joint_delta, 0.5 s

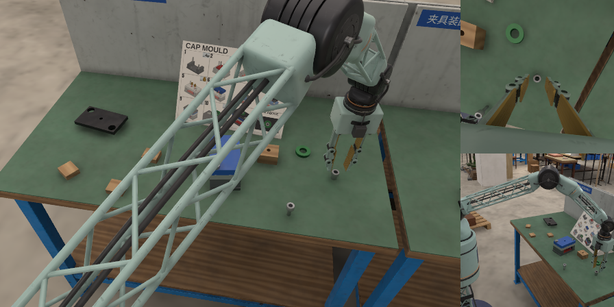R joints 31 63 68 0 49 -42, 873 -510 77, 0 0 -100, 19 -98 0, 47. Torso joints 253. Base. Camera 10 -265 943, 69 9 -71, 15 -99 2

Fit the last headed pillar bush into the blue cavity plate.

R500516496500488501500 B500500500
